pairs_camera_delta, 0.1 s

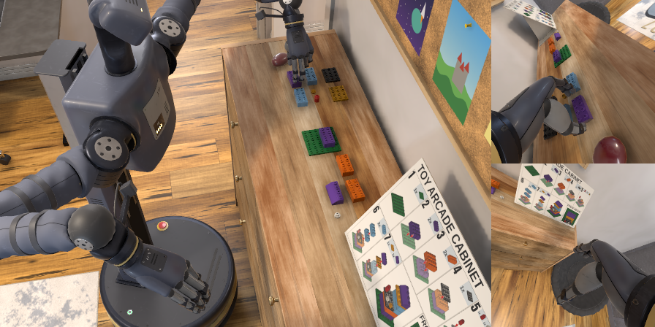R -132 230 1004, 4 64 77, 98 14 -17, 96, tips 15 -12 123, 21 106 124, 4 106 125, -13 107 122, -28 104 102. L 155 -299 1734, 4 64 76, -23 -74 63, 70, tips 15 -4 124, 24 -89 125, 6 -89 126, -10 -40 66, -21 -39 59. Base. Camera 1187, -4 -64 -77

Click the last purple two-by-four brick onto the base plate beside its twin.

R: position x=+0 y=+0 z=+0 | L: position x=+3 y=+8 z=+8 grip=+1 thumb thumb_x=+0 thumb_y=+0 thumb_z=+0 index index_x=+0 index_y=+0 index_z=+0 middle middle_x=+0 middle_y=-1 middle_z=+0 ring ring_x=+0 ring_y=+0 ring_z=+0 little little_x=+0 little_y=+0 little_z=+0 | base forward=+0 left=+0 turn_left=+0.0
